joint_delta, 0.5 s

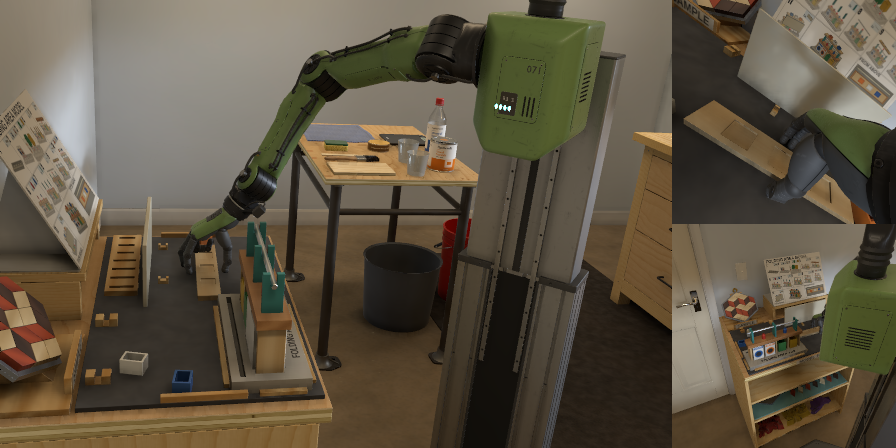R joints -51 68 83 -22 106, 229 -609 23, 1 0 -100, 68 -73 1, 63, tips 15 8 124, 24 86 126, 6 86 125, -10 40 66. Torso joints 870. Base. Camera 1404 378 701, -82 -46 -34, -52 85 8

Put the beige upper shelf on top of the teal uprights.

R502497498502497466t502514500i497488500m496486499r500500499 B500500500
